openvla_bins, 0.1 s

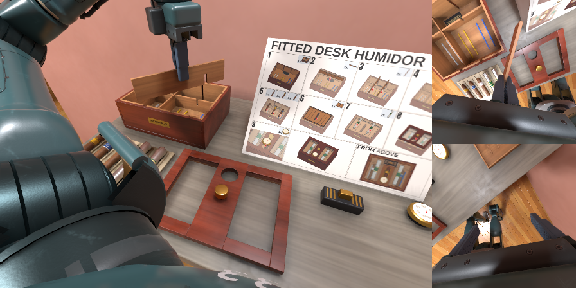R 389 186 44, 1 74 68, 71 47 -53, 110. L -69 -144 408, 0 74 67, 50 58 -64, 3. Base. Head 45 42. Camera 401, 0 -74 -67

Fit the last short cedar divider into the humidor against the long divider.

128 128 128 128 128 128 255 128 128 128 128 128 128 1 128 129 129 128 128
